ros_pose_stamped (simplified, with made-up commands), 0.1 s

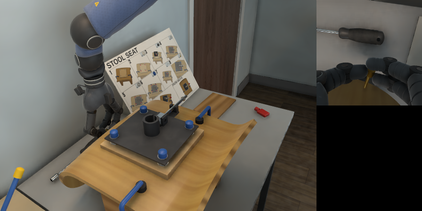R 596 -848 77, 0 1 -100, -73 -68 0, 1, tips 0 -14 158, 15 4 158, -15 16 161. Base. Camera 601 -107 625, -21 -81 -54, -95 29 -7
pose: {position: {x: 0.5960, y: -0.8484, z: 0.0772}, orientation: {x: -0.916, y: 0.401, z: 0.001, w: 0.003}}
gripper: {position: 0.0015}
thumb: {thumb_x: 0.0000, thumb_y: -0.0140, thumb_z: 0.1583}
index: {index_x: 0.0152, index_y: 0.0039, index_z: 0.1577}
middle: {middle_x: -0.0152, middle_y: 0.0161, middle_z: 0.1612}
base: {forward: 0.0000, left: 0.0000, turn_left: 0.000}

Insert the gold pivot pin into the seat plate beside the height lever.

pose: {position: {x: 0.6003, y: -0.8505, z: 0.1158}, orientation: {x: -0.864, y: 0.503, z: -0.001, w: 0.006}}
gripper: {position: 0.0000}
thumb: {thumb_x: 0.0000, thumb_y: -0.0093, thumb_z: 0.1559}
index: {index_x: 0.0152, index_y: 0.0045, index_z: 0.1578}
middle: {middle_x: -0.0152, middle_y: 0.0080, middle_z: 0.1571}
